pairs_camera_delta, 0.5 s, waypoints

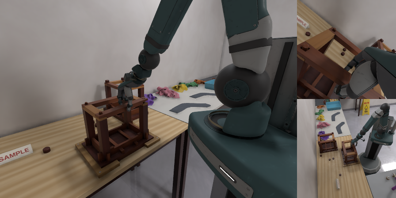R -103 31 624, -8 96 27, -68 -25 69, 25, tips 15 19 124, 15 75 125, 7 44 74. Base. Camera 1267, 0 -94 -33

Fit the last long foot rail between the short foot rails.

position x=+3 y=-24 z=-6 rotation rx=-0.5 ry=+0.0 rz=-0.3 grip=-7 thumb thumb_x=+0 thumb_y=+5 thumb_z=+0 index index_x=+0 index_y=-4 index_z=+0 middle middle_x=+0 middle_y=+0 middle_z=+0 | base forward=+0 left=+0 turn_left=+0.0
